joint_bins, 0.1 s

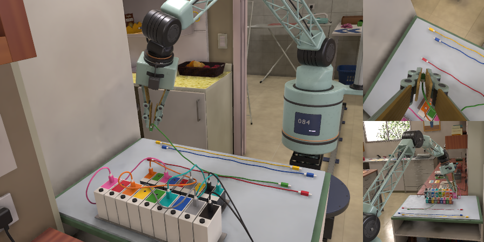R joints 19 49 68 -22 66 -33, 885 -422 202, -14 -31 -94, -41 88 -23, 10. Torso joints 49. Base. Camera 1692 170 597, -80 -47 -38, -48 87 -7

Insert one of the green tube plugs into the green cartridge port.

129 125 130 139 121 131 0 128 128 128 128
